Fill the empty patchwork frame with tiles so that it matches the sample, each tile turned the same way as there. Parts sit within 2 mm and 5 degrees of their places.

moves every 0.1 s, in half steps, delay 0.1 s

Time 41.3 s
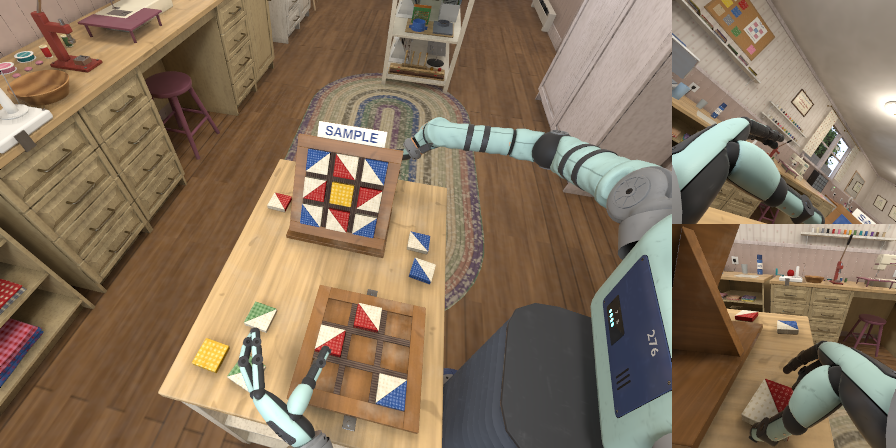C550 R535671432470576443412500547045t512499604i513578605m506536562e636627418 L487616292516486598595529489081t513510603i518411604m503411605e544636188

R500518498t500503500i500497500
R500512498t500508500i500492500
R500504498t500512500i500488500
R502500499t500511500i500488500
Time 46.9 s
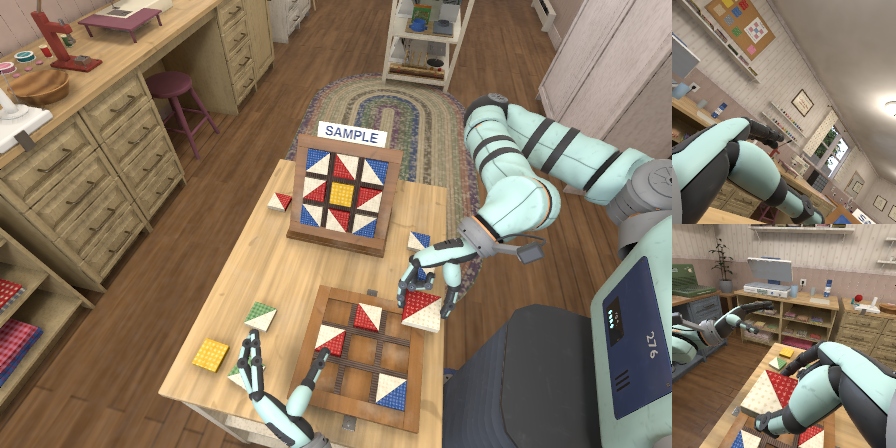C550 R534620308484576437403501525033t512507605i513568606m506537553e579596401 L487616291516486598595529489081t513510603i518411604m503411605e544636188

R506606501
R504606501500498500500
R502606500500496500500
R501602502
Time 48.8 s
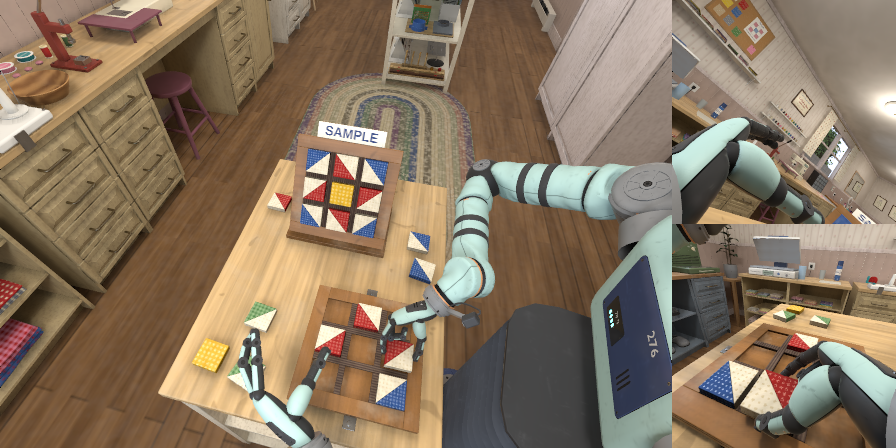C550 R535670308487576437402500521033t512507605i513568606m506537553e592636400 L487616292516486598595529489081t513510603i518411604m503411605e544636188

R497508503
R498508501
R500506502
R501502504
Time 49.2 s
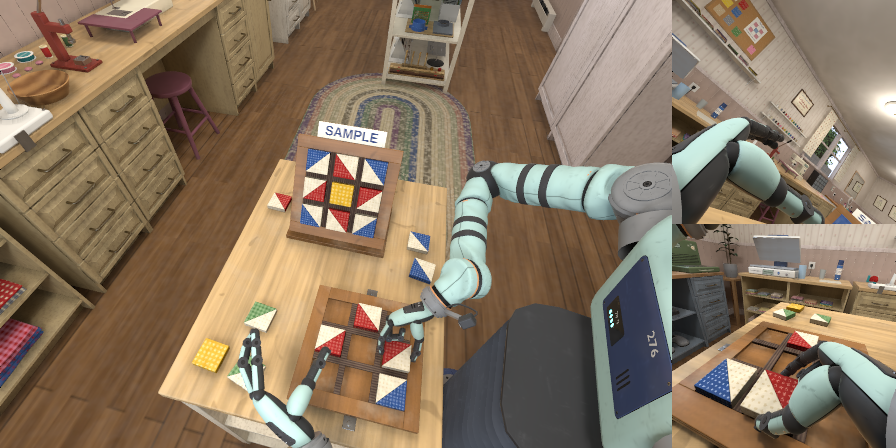C550 R534672308487576437402500521033t512507605i513568606m506537553e593636399 L487616292516486598595529489081t513510603i518411604m503411605e544636188

R499500506
R499500506
R499500506
R501500502t499515499m500501499
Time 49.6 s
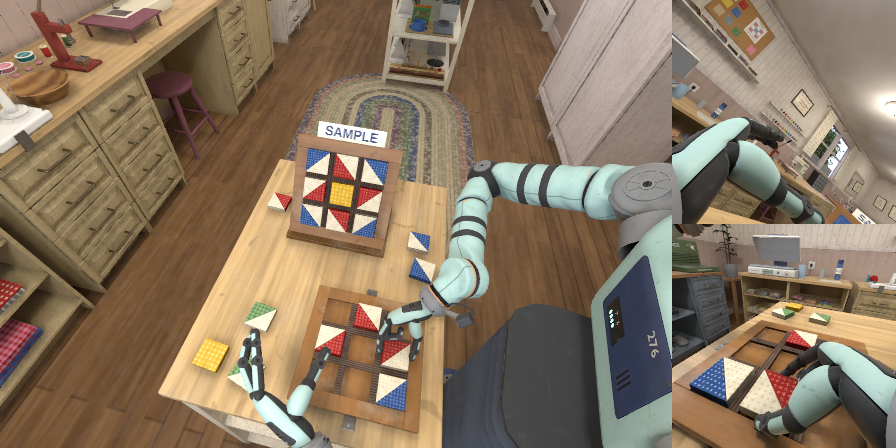C550 R534672309487576437402500521033t513507605i513568606m506537553e593636400 L487616291516486598595529489081t513510603i518411604m503411605e544636188

R502500499
R502500499
hold
hold
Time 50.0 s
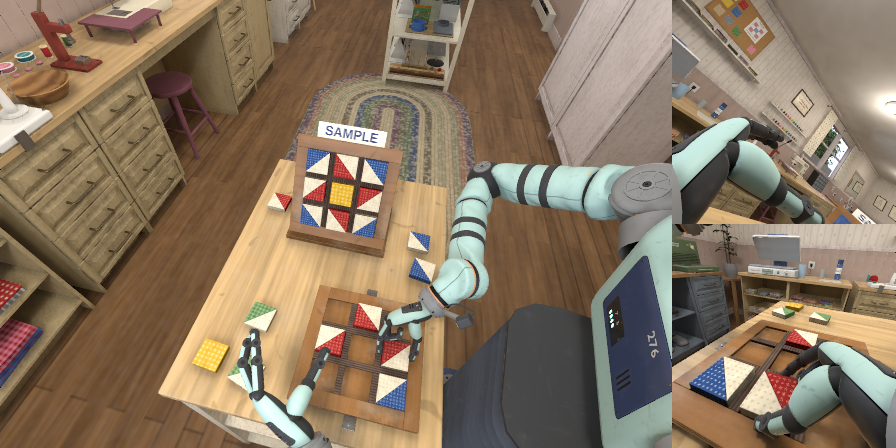C550 R534673309487576437402500521034t513506605i513568606m506538552e593637399 L487616292516486598595529489081t513510603i518411604m503411605e544636188

Rt499511499i501490499
R501496502t500504500i501497500
Rt500499500i500501500
R502496500t500499500i500501500
R502496500t500498500i500502500
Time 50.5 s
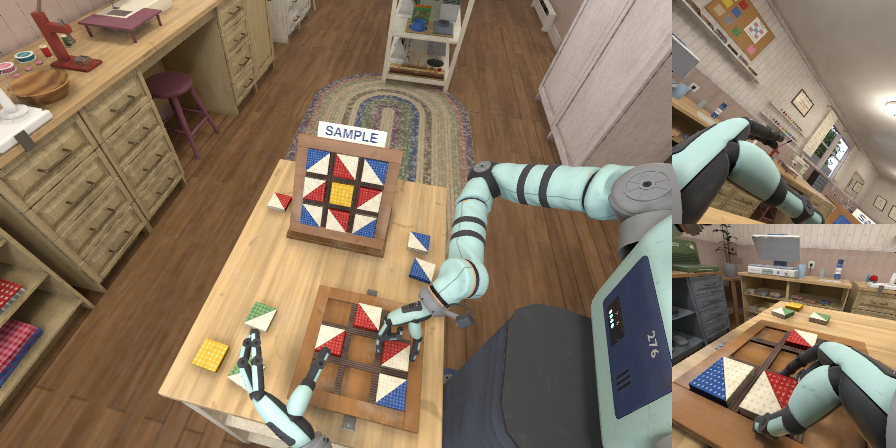C550 R534673309487576437402500521036t513505605i513569606m506538552e593637400 L487616291516486598595529489081t513510603i518411604m503411605e544636188

Rt500498500i500502500
R502496500t500495500i500506500m500499502
Ri500506500m500499505
Rt500499500m500498506
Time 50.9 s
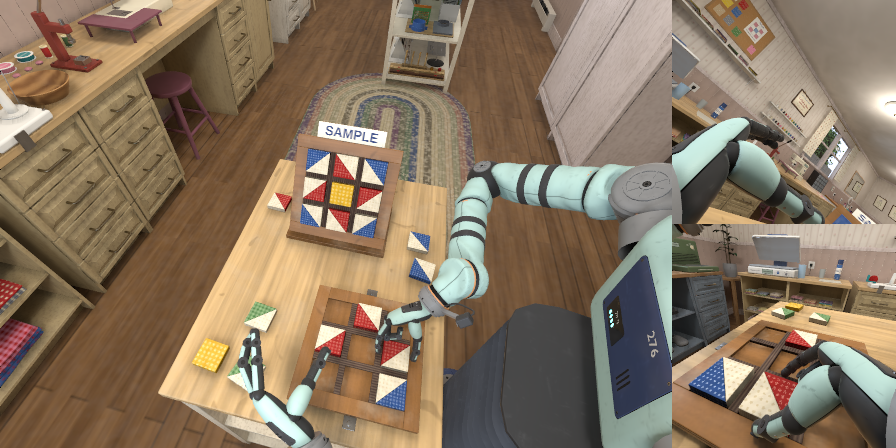C550 R533672309487576437402500521042t513501605i513573606m506538554e593636400 L487616292516486598595529489081t513510603i518411604m503411605e544636188

R502494500t500502500m500499506
R502476500m500500505
R505458505t500501500
R512452528t500505500i500496500e501456529
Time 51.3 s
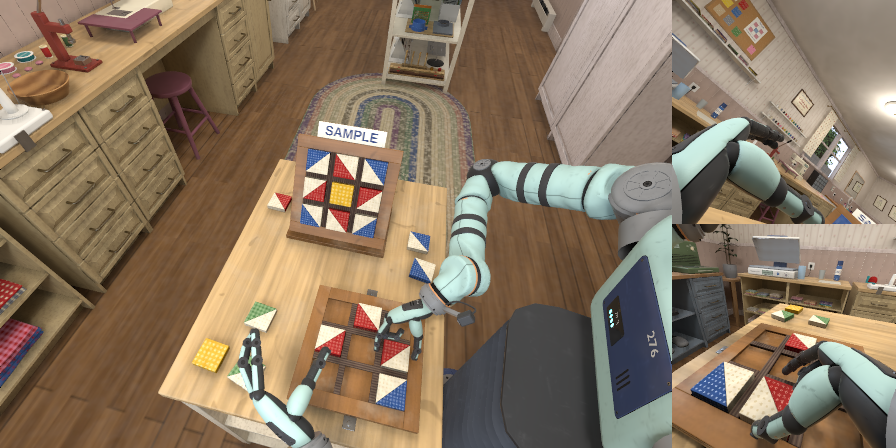C550 R533669309487576437402500521042t513502605i513576606m506536561e593635400 L487616292516486598595529489081t513510603i518411604m503411605e544636188

R518452554t500501500i500501500
R526468579502500500500t500505500i500496500
R532488595t500497500i500503500m500500501
R533496601502500499500
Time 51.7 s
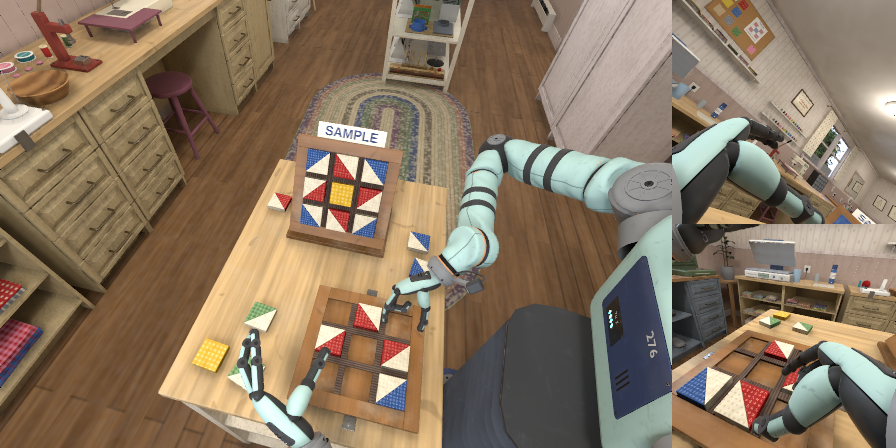C550 R538661323486577438402500521038t513505605i513574606m506537562e599625410 L487616291516486598595529489081t513510603i518411604m503411605e544636188

R532498603e586430550
R533500601e587426540
R533498601502500499500t500499500i500501500
R532498603t500499500
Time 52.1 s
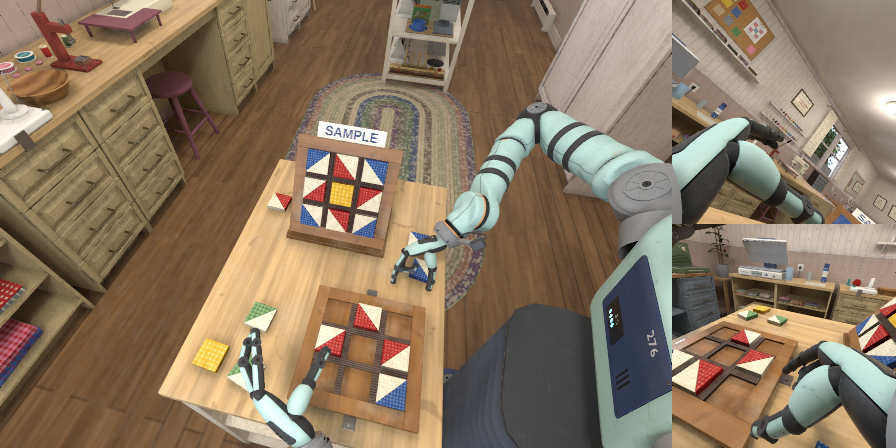C550 R545662346487578439402500521043t513501605i513577606m506537563e619611421 L487616292516486598595529489081t513510603i518411604m503411605e544636188

R531498600502500499500t500499500i500501500
R531498600
R531500598502500499500t500499500
R528506585
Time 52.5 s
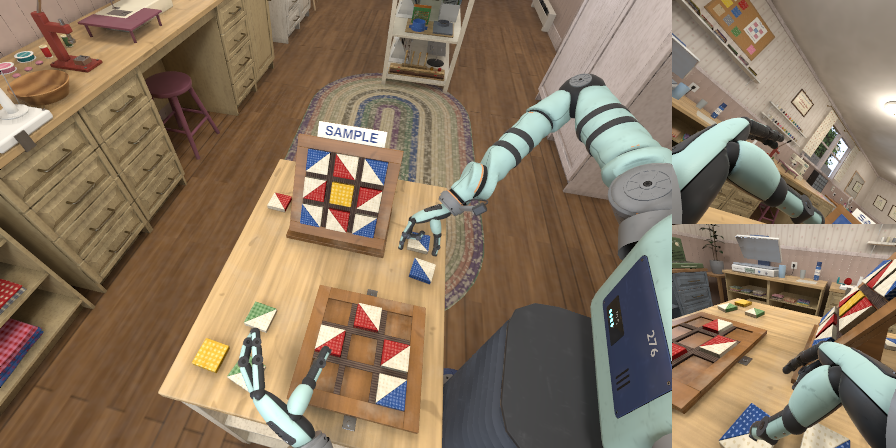C550 R552662369487579440402500521045t513500605i513578606m506537563e635595423 L487616292516486598595529489081t513510603i518411604m503411605e544636188

R523514572502502500500
R517524549
R509534523
R504526507
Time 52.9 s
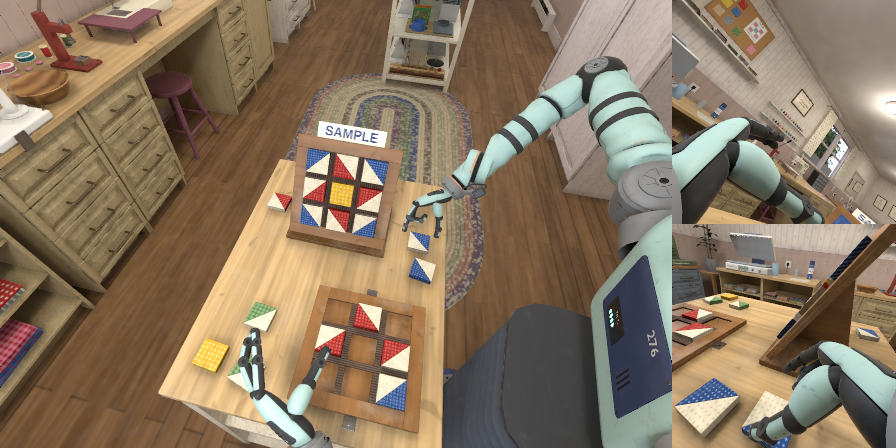C550 R556666383486579441403500523046t513499605i513578606m506537563e639585422 L487616292516486598595529489081t513510603i518411604m503411605e544636188

R504510501
hold
hold
hold
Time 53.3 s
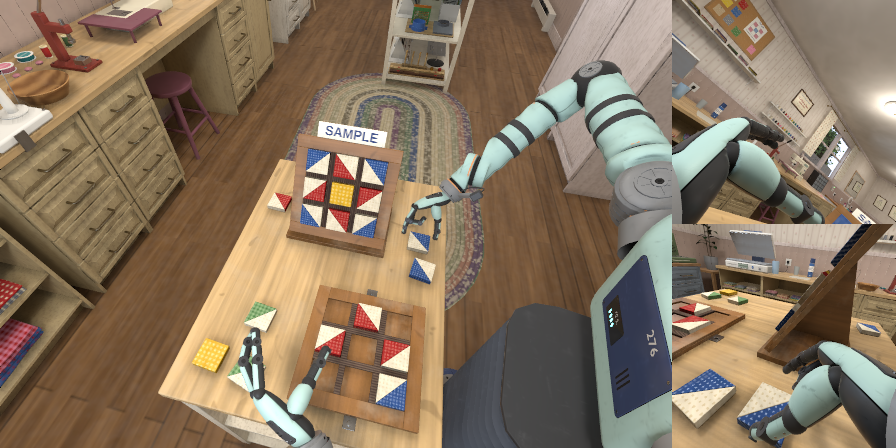C550 R556669383486580441403500522046t513499605i513578606m506537563e638587422 L487616292516486598595529489081t513510603i518411604m503411605e544636188

hold
R501498496
hold
R501498496
hold
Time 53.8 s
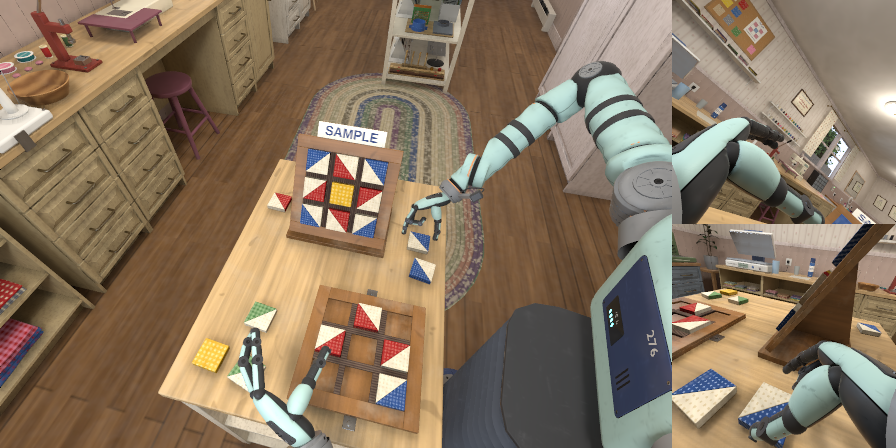C550 R556669383487580441402500522046t513499605i513578606m506537563e638587422 L487616292516486598595529489081t513510603i518411604m503411605e544636188

R500498498
hold
R501500496
R505508495500504500500
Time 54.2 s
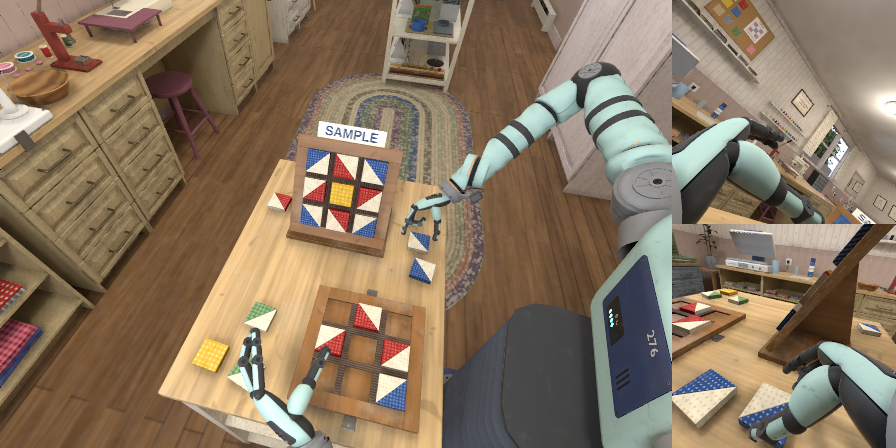C550 R556669383487580441403500522046t513499605i513578606m506537563e638588422 L487616292516486598595529489081t513510603i518411604m503411605e544636188

R509516496500510500500
R508518500
R506518501500504502500i500501500
R502514499t500506500i500496500
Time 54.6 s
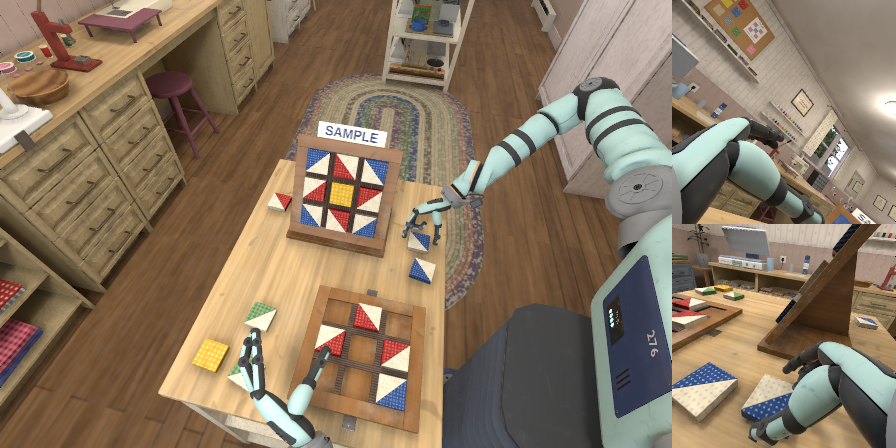C550 R557673383484580442404500526046t513499605i513578606m506537563e643596422 L487616292516486598595529489081t513510603i518411604m503411605e544636188

R500508498t500511500i500491500
Rt500511500i500491500
Rt500510500i500492500
R502498499t500498500i500501500
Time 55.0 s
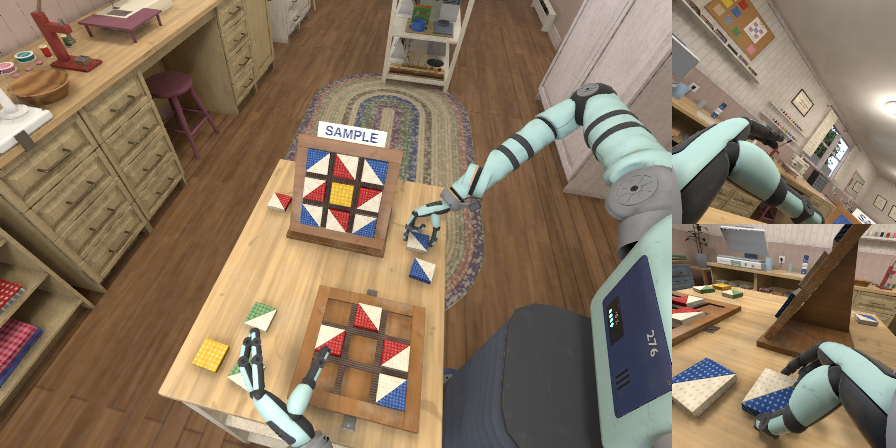C550 R557675383483579442404500527033t513508605i513572606m506537563e644599422 L487616292516486598595529489081t513510603i518411604m503411605e544636188

Rt500503500i500496500m500500499
Rt501508499i501490499m500500497
Rt501512499i501488499
Rt501514499i501487499m500500497
Rt501515498i501486498m500500497
hold
R502482499t500515498m500500497
R503464497
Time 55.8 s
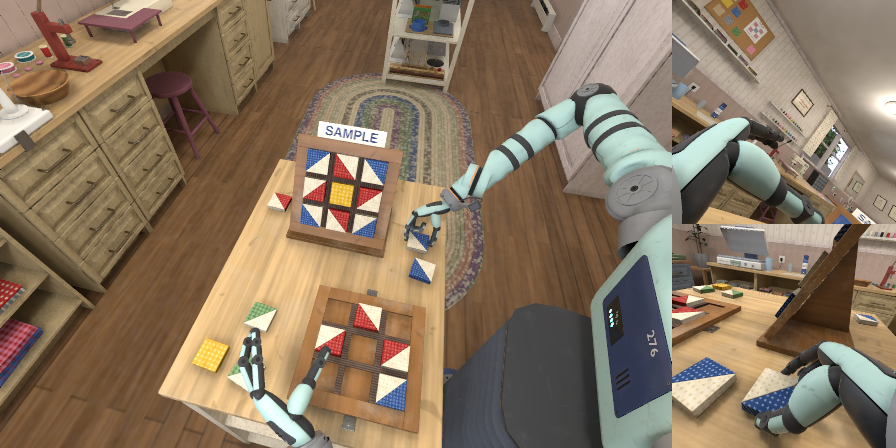C550 R557675383483579442404500527032t513509604i513570605m506537558e644599422 L487616292516486598595529489081t513510603i518411604m503411605e544636188

R496446483
R491436463m500500498
R483450436500498500500
R476474414500496500500
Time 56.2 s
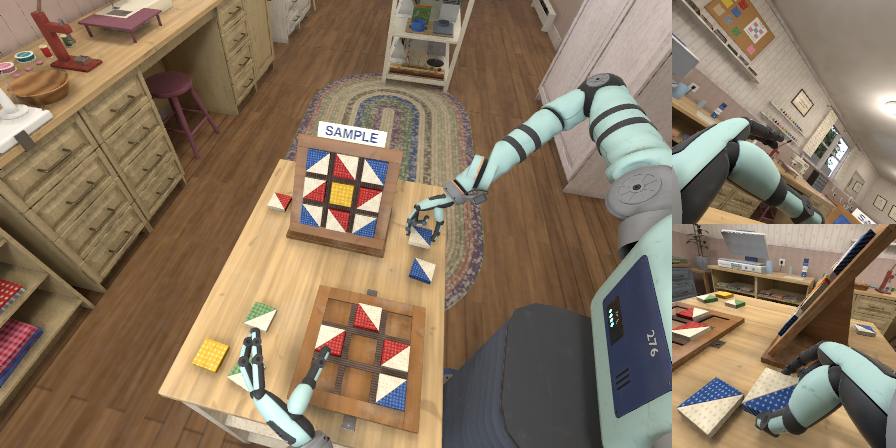C550 R556665379483580442404500527032t512509604i513570605m506537555e645593422 L487616292516486598595529489081t513510603i518411604m503411605e544636188

R470490404500496500500t501514499m500501498
R469496402
R471496400500498502500
R471496400500496502500e418580480
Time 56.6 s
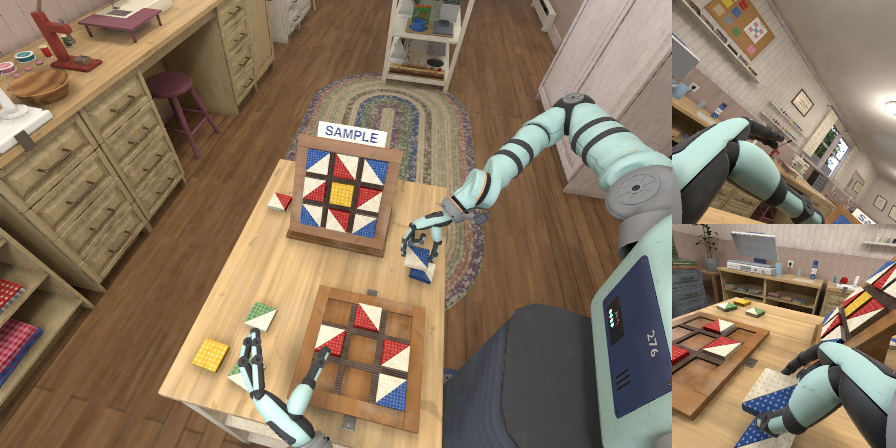C550 R549662359485580442403500525033t512509604i513570605m506538553e635608423 L487616292516486598595529489081t513510603i518411604m503411605e544636188

R471498400e410574472
R471498400500496500500
R473506409
R478518422
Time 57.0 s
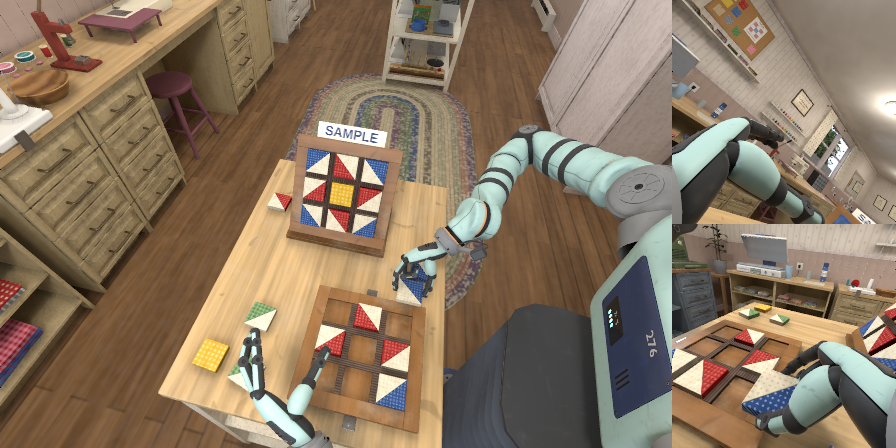C550 R542662336487580441403500522033t512509605i513570605m506538553e616626416 L487616292516486598595529489081t513510603i518411604m503411605e544636188

R488528450
R495534478
R501526494
R504508501500498500500
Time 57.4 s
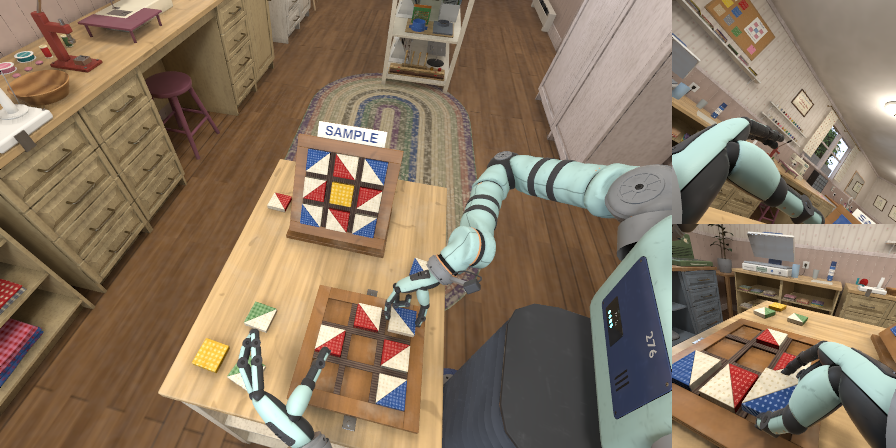C550 R538668324487580441402500522033t512509605i513570605m506538553e608637408 L487616291516486598595529489081t513510603i518411604m503411605e544636188

hold
Rt502515499
hold
hold
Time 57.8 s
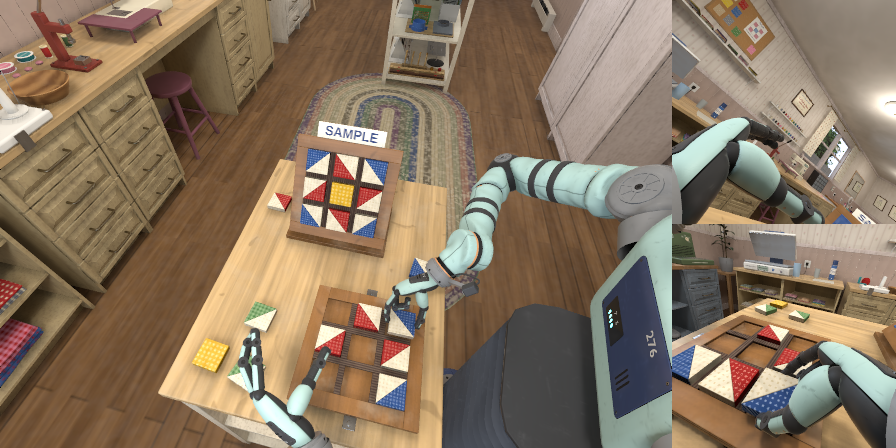C550 R539670324488580441402500521033t513509605i513570605m506538553e608638408 L487616292516486598595529489081t513510603i518411604m503411605e544636188

hold
R501496502
hold
hold
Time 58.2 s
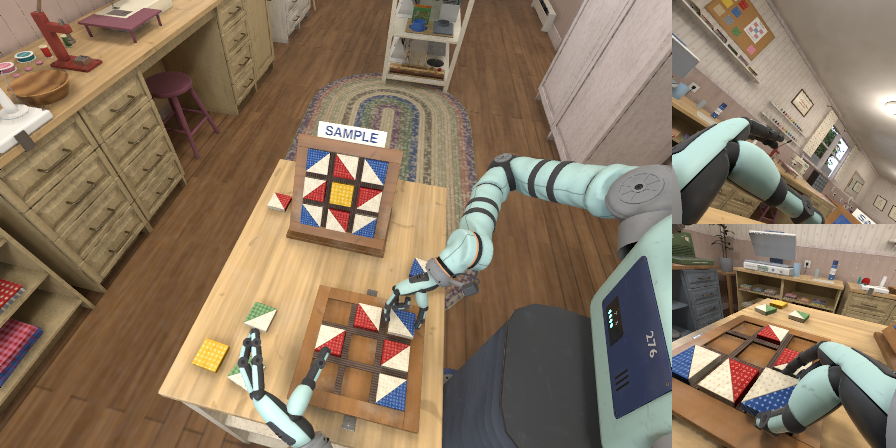C550 R539670325488580441402500521033t513509605i513570605m506538553e608637408 L487616292516486598595529489081t513510603i518411604m503411605e544636188

R502504500
R502508500
R500508500
R500506500
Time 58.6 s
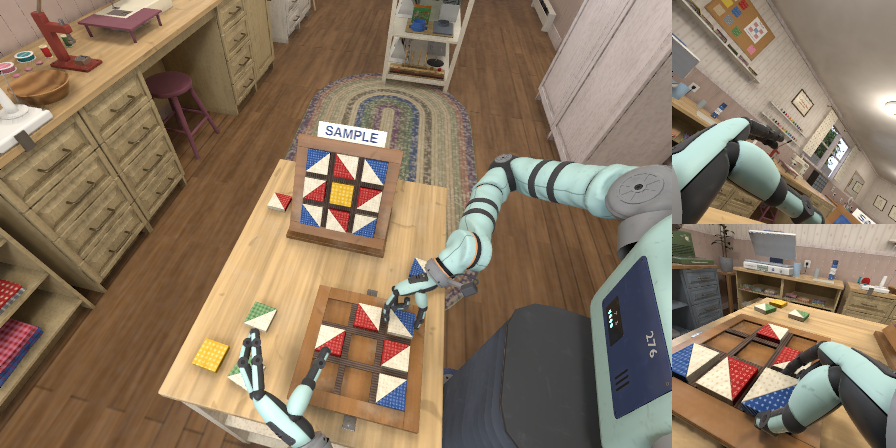C550 R538671325488580441402500521033t513509605i513570605m506538553e609638408 L487616292516486598595529489081t513510603i518411604m503411605e544636188

R501502502
R500500506
R498500508
R499500506
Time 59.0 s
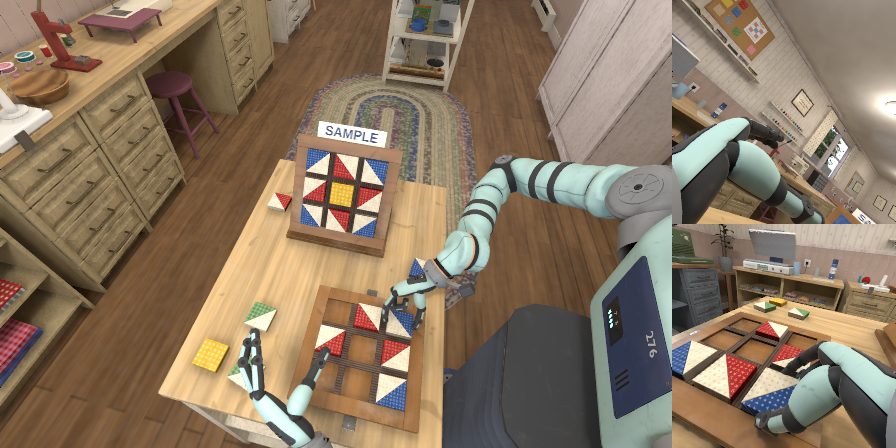C550 R538672325488580441402500521033t513509605i513570605m506538553e609638408 L487616292516486598595529489081t513510603i518411604m503411605e544636188

R501500502
R502500499
R502500499
hold
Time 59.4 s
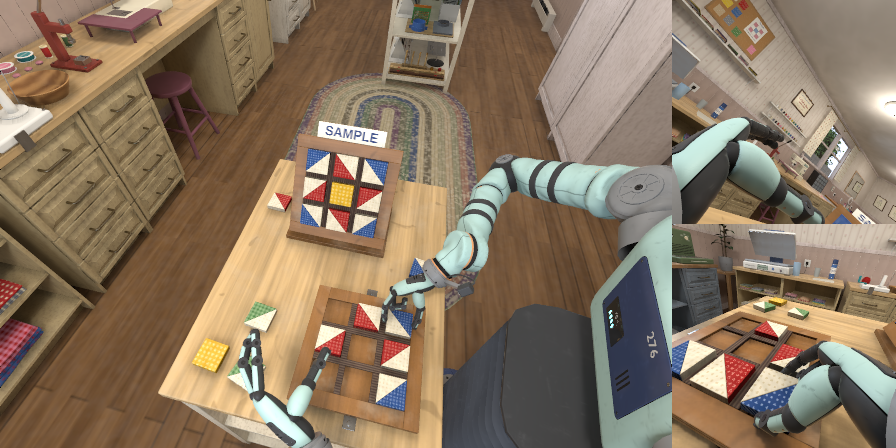C550 R538673325488580441402500521033t514508605i514570605m506538553e609638408 L487616291516486598595529489081t513510603i518411604m503411605e544636188

hold
hold
Rt500508500i500493500
R502496500t501500500i500499500
Rt500499500i500501500
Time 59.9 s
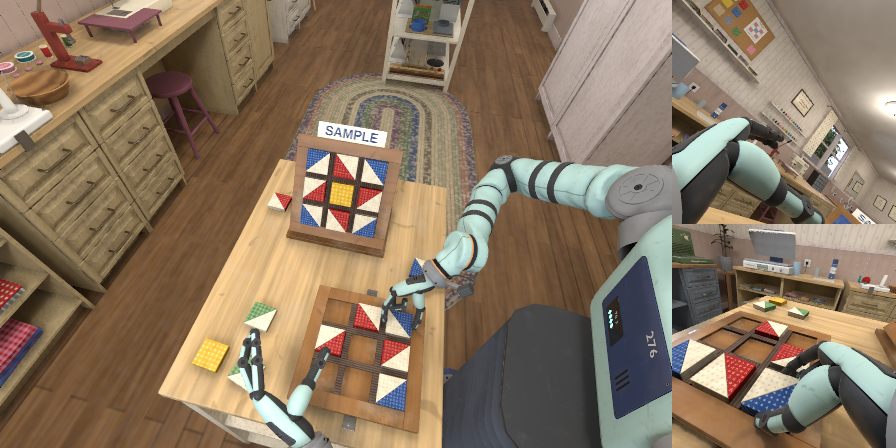C550 R538673325488580441402500521033t514508605i513570605m506538553e609639408 L487616292516486598595529489081t513510603i518411604m503411605e544636188

Rt500498500i500501500
R502496500t500498500i500502500
Rt500498500i500503500
Rt500496500i500505500m500499504
